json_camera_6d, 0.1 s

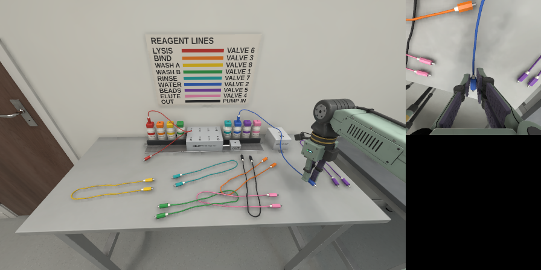R 382 148 547, 5 88 48, 93 -22 31, 13. Base. Head 6 36. Camera 1364, 0 -81 -58
{"arm": {"position": [0.382, 0.148, 0.547], "rotation": [-0.372, -0.426, 0.825, 0.927, -0.217, 0.306], "gripper": 0.013}, "base": [0.000, 0.000, 0.000], "head": [0.100, 0.621]}

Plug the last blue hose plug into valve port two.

{"arm": {"position": [0.379, 0.131, 0.536], "rotation": [-0.521, -0.389, 0.760, 0.852, -0.290, 0.435], "gripper": 0.000}, "base": [0.000, 0.000, 0.000], "head": [0.099, 0.623]}
